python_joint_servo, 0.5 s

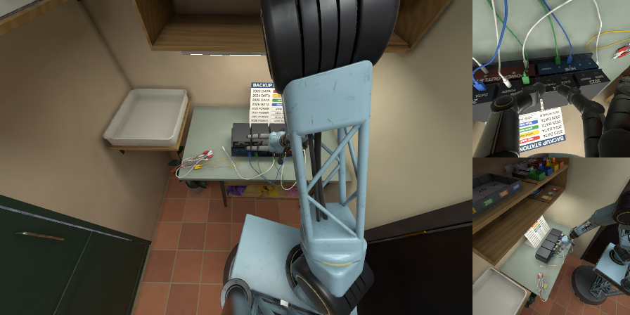R joints -52 30 -41 138 -67 -31 -10, 582 203 180, 40 32 -86, -25 94 23, 22, tips 0 -24 176, 30 123 158, 0 21 178, -30 125 156. Torso joints 599. Base. Camera 8 223 898, 53 16 -83, 28 -96 0
arm.servo_j([-0.911, 0.518, -0.723, 2.408, -1.164, -0.545, -0.180])
arm.gripper.move(0.022)
arm.move_thumb(0.000, -0.024, 0.176)
arm.move_index(0.030, 0.123, 0.158)
arm.move_middle(0.000, 0.021, 0.178)
arm.move_ring(-0.030, 0.125, 0.156)
torso.move(0.599)
base.move(0.000, 0.000, 0.000)

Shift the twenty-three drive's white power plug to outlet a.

arm.servo_j([-1.155, 0.764, -0.785, 2.467, -0.568, -0.726, -0.512])
arm.move_thumb(0.000, -0.023, 0.176)
arm.move_index(0.030, 0.125, 0.156)
arm.move_middle(0.000, 0.022, 0.178)
arm.move_ring(-0.030, 0.125, 0.157)
torso.move(0.600)
